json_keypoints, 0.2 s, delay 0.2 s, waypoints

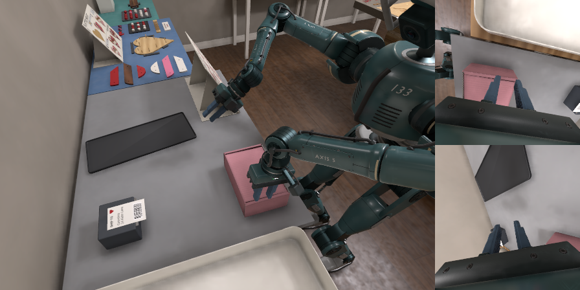R 590 -224 178, 77 1 -64, -64 -1 -77, 28. L 514 129 141, 14 -1 -99, 99 3 14, 30. Base. Camera 705 492 756, -13 -69 -71, -97 24 -5
{"right": {"points": [498.2, -224.7, 255.0, 605.4, -223.4, 196.1, 574.6, -224.1, 159.5]}, "left": {"points": [497.0, 130.3, 259.9, 538.6, 129.9, 144.6, 488.9, 128.5, 137.6]}, "base": [0.0, 0.0, 0.000]}

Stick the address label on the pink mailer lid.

{"right": {"points": [497.9, -224.9, 254.3, 605.5, -223.4, 195.8, 574.4, -224.0, 158.6]}, "left": {"points": [496.4, 130.4, 259.2, 538.4, 129.8, 144.0, 488.7, 128.3, 136.9]}, "base": [13.1, 7.0, 0.003]}
